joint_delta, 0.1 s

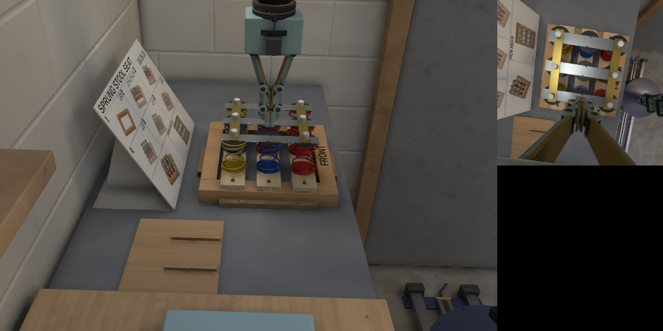R joints 25 35 104 0 42 82, 706 -315 1045, -1 1 -100, -96 29 1, 0. Torso joints 171. Base. Camera 1049 647 1575, -24 -80 -55, -96 28 2

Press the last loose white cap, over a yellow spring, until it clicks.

R496530434501527504500 B500500500
